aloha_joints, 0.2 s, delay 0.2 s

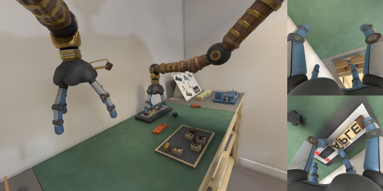R joints 18 37 -7 51 9 -87 0, 780 -397 54, 2 7 -100, 98 -22 0, 37, tips 0 -28 178, 117 0 177, 1 28 179, -124 0 174. L joints 40 69 -91 85 71 -82 55, 760 193 249, 4 -8 -100, -98 -18 -2, 195, tips 0 110 179, 110 0 179, 0 -110 179, -110 0 179. Torso joints 606. Base. Camera 343 473 401, 51 -83 -25, -86 -50 -10
[0.704, 1.202, -1.595, 1.477, 1.232, -1.428, 0.967, 1.00, 0.000, 0.110, 0.179, 0.110, 0.000, 0.179, 0.000, -0.110, 0.179, -0.110, 0.000, 0.179, 0.308, 0.641, -0.120, 0.886, 0.149, -1.515, -0.001, 0.19, 0.000, -0.028, 0.178, 0.117, 0.000, 0.177, 0.001, 0.028, 0.179, -0.124, 0.000, 0.174, 0.606, 0.000, 0.000, 0.000]

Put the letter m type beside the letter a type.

[0.705, 1.202, -1.595, 1.479, 1.231, -1.429, 0.968, 1.00, 0.000, 0.110, 0.179, 0.110, 0.000, 0.179, 0.000, -0.110, 0.179, -0.110, 0.000, 0.179, 0.334, 0.571, -0.160, 1.067, 0.165, -1.590, -0.187, 0.23, 0.000, -0.032, 0.178, 0.143, 0.000, 0.160, 0.001, 0.032, 0.179, -0.144, 0.000, 0.159, 0.606, 0.000, 0.000, 0.000]
